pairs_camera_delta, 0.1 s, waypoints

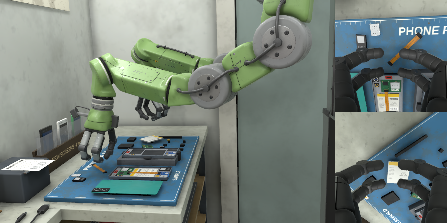R -51 31 1250, 13 97 20, 72 4 -69, 20, tips 18 -18 131, 18 18 130, -18 18 131, -18 -18 130. L -197 137 941, -13 98 18, 24 -14 96, 22, tips 18 19 131, 18 -19 131, -18 -19 131, -18 19 131. Base. Camera 349, -5 -98 -19

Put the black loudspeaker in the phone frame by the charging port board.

R: position x=-13 y=-1 z=+3 rotation rx=+0.2 ry=-25.2 rz=-3.3 grip=+1 thumb thumb_x=+0 thumb_y=+0 thumb_z=+0 index index_x=+0 index_y=+0 index_z=+0 middle middle_x=+0 middle_y=+0 middle_z=+0 ring ring_x=+0 ring_y=+0 ring_z=+0 | L: position x=-43 y=+15 z=-37 rotation rx=+3.5 ry=+0.8 rz=+2.5 grip=-1 thumb thumb_x=+0 thumb_y=+1 thumb_z=+0 index index_x=+0 index_y=+0 index_z=+0 middle middle_x=+0 middle_y=+0 middle_z=+0 ring ring_x=+0 ring_y=+0 ring_z=+0 | base forward=+0 left=+0 turn_left=+0.0
